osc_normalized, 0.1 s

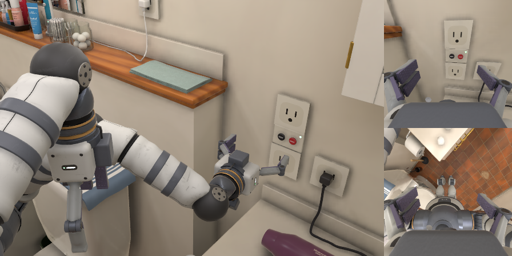R 280 -25 1180, 0 0 -100, 0 -100 0, 120. L 616 253 1098, 60 80 -5, 80 -60 0, 120. Camera 401 -450 1573, 7 86 -50, 100 -8 0

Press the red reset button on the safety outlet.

[0.000, 0.000, 0.000, 0.000, 0.000, 0.000, -1.00, -0.002, 0.001, 0.002, 0.000, 0.000, 0.000, -1.00]
